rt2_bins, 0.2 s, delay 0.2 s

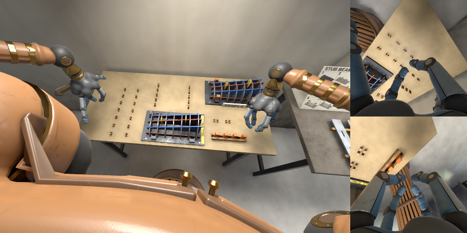R 516 -293 189, -46 -10 -88, -86 -19 47, 28, tips 0 -24 179, 24 0 179, 0 24 179, -24 0 179. L 408 570 216, 0 0 -100, -21 98 0, 13, tips 0 17 179, 146 0 158, 0 -16 178, -146 0 157. Base. Head 17 62. Camera 98 21 867, 45 14 -88, 29 -96 0

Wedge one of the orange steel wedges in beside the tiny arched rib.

0 128 128 122 128 128 128 217 128 128 128 128 128 128 128 128 128 128 128 128 128 129 128 128 128 128 238 128 128 128 128 128 128 128 128 128 128 128 128 128 128 128 128 128
